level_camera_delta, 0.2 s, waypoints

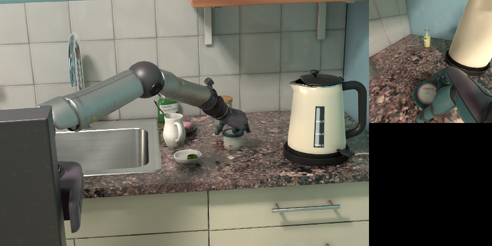R 148 673 1933, -6 83 56, 99 0 11, 65, tips 15 -8 124, 15 101 125, 6 43 71, -10 41 61, -22 39 55. Camera 920, -1 31 95, 100 3 0

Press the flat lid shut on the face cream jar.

R500497500500500500499t501500500i500500500m500500503r500500504l501500503
